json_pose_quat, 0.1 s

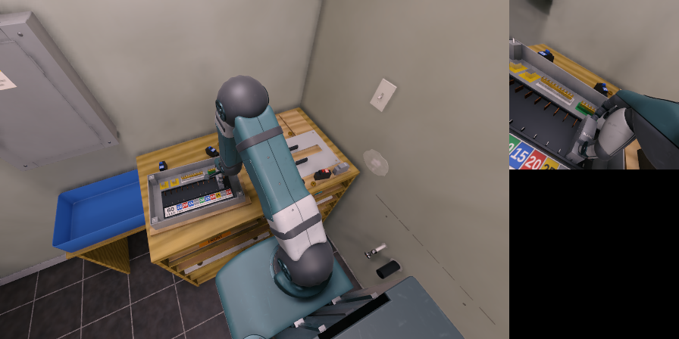R 558 73 91, 2 19 -98, 99 -15 -1, 26, tips 13 18 124, 16 74 125, 7 45 63. Base. Head -24 54. Camera 6 143 870, 54 -24 -81, -41 -91 0
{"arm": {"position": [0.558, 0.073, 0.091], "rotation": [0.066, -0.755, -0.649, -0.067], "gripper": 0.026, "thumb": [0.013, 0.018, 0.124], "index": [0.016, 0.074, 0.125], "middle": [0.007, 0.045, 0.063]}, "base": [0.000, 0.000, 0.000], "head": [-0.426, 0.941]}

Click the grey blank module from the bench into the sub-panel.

{"arm": {"position": [0.558, 0.073, 0.081], "rotation": [0.067, -0.755, -0.649, -0.065], "gripper": 0.011, "thumb": [0.015, 0.030, 0.123], "index": [0.017, 0.064, 0.124]}, "head": [-0.425, 0.940]}
